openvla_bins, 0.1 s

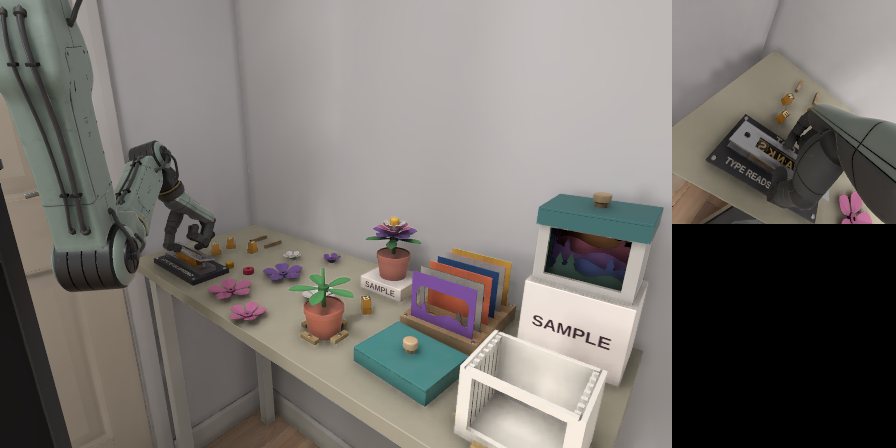R -382 72 1032, -15 97 17, 67 -2 74, 21, tips 23 28 130, 23 83 131, 8 54 77, -13 51 68. Base. Camera 419, -1 -95 -30

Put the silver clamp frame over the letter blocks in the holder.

128 129 127 131 129 124 13 128 128 128 128 128 128 128 128 128 128 128 128 128 128 128
